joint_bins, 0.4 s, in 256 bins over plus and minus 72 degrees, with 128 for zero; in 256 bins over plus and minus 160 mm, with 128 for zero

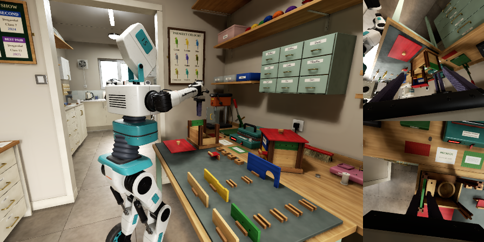R joints 100 3 -88 33 -87 99 62, 623 -106 1015, 0 0 -100, -53 -85 0, 22. L joints 126 60 -118 104 141 -54 -47, 479 137 1095, 17 -71 -68, 97 23 0, 128. Torso joints 347. Base. Camera -559 -839 1240, 77 60 -20, 62 -79 0

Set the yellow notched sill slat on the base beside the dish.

128 129 128 129 128 128 128 43 128 128 128 128 128 128 128 255 128 127 128 126
